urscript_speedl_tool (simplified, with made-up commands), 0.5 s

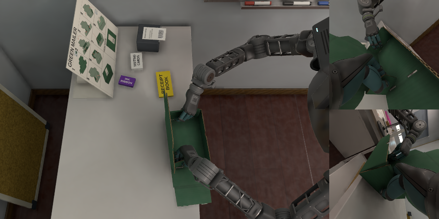R 72 1338 630, -55 83 -9, -2 -12 -99, 4, tips 16 38 122, 20 56 125, 5 59 124, -12 75 121. L 73 1326 415, -35 94 -4, 17 3 -98, 0, tips 16 -33 122, 21 -45 124, 5 -43 123, -12 -42 119. Base. Camera 2147, 0 90 44, 100 0 0

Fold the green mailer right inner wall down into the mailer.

right: speedl(in_tool([-0.003, -0.004, 0.002, 0.00, 0.00, 0.00]), a=5)
right: rq_move(255)
right: set_thumb([0.000, 0.000, 0.000])
right: set_index([0.000, 0.000, 0.000])
right: set_middle([0.001, -0.001, -0.003])
right: set_ring([0.000, -0.011, 0.000])
left: speedl(in_tool([-0.007, -0.001, -0.010, 0.00, 0.02, -0.01]), a=5)
left: rq_move(255)
left: set_thumb([0.000, 0.000, 0.000])
left: set_index([0.000, 0.000, 0.000])
left: set_middle([0.000, 0.000, 0.000])
left: set_ring([0.000, 0.000, 0.000])
set_base([0.000, 0.000, 0.000])
